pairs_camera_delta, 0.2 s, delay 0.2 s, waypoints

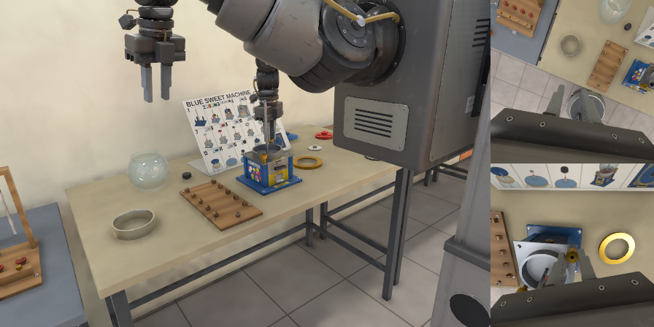R 89 -94 1180, 7 93 37, 63 -33 70, 23. L -190 -147 704, -11 87 48, 73 -26 64, 30. Base. Camera 497, -7 -92 -37

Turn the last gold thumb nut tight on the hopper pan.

R: position x=+0 y=+0 z=+0 rotation rx=+3.3 ry=+47.3 rz=+19.1 grip=-23 | L: position x=+0 y=-1 z=+0 rotation rx=-0.1 ry=+0.4 rz=+0.1 | base forward=+0 left=+0 turn_left=+0.0
